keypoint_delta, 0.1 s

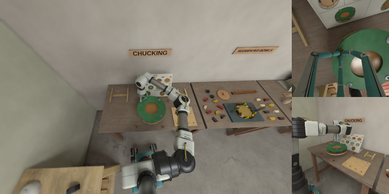R -41 893 521, 0 100 0, 73 0 -68, 3, tips 0 -8 197, 7 6 197, -6 4 197. Base. Head -10 58. Camera 1007, 0 85 53, 100 0 0

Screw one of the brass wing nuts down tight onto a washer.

R500502500510500531489501475t500519492i474484487m525485487 B500500500 E500500
